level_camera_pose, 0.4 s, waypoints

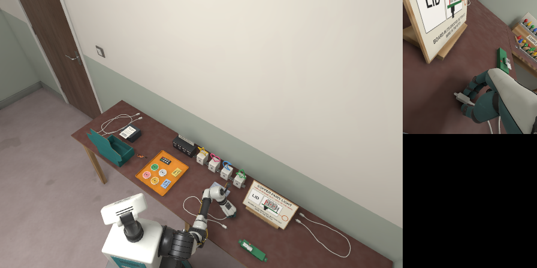R 259 1602 690, 5 100 5, 76 0 -65, 17, tips 15 30 124, 24 62 125, 6 62 125, -10 41 66, -21 39 59. Base. Camera 1617, 3 76 65, 100 -4 0
R565900423505600505576500435017t500500500i500500500m500500500r500500500l500500500 B500500500

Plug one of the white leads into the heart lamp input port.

R564901422504600505576500435006t500506500i500496500m500494500
